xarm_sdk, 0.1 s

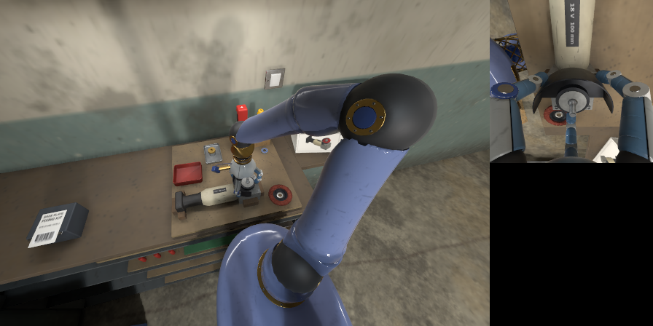R 375 48 100, 0 1 -100, 85 -52 0, 86, tips 0 -48 146, 45 25 146, -46 26 146. Base. Head -14 52. Camera 13 133 695, 60 -15 -78, -25 -97 0
arm.set_servo_cartesian([375.4, 48.5, 100.2, -179.8, -0.3, 58.7])
arm.set_gripper_position(512)
arm.move_thumb(0.0, -48.5, 146.3)
arm.move_index(44.6, 24.5, 146.5)
arm.move_middle(-46.0, 26.0, 146.3)
base.move(0.0, 0.0, 0.0)
head.move(-14.3, 51.6)

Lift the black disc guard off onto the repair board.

arm.set_servo_cartesian([376.3, 47.2, 106.0, -179.8, -0.3, 58.8])
arm.set_gripper_position(421)
arm.move_thumb(0.0, -23.9, 140.8)
arm.move_index(13.2, 9.0, 138.5)
arm.move_middle(-13.5, 8.5, 138.3)
base.move(0.1, -0.2, 0.0)
head.move(-14.4, 51.6)
